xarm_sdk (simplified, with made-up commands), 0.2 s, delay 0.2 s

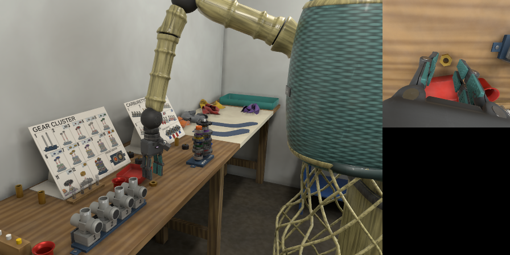R 674 -183 58, 0 0 -100, 62 79 0, 45. Base. Camera 421 992 601, 8 -96 -28, -100 -9 2
arm.set_servo_cartesian([673.7, -182.7, 57.7, 179.8, -0.2, 141.9])
arm.set_gripper_position(342)
base.move(0.0, 0.0, 0.0)

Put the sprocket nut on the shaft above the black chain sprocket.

arm.set_servo_cartesian([672.8, -182.7, 52.0, 179.8, -0.2, 141.2])
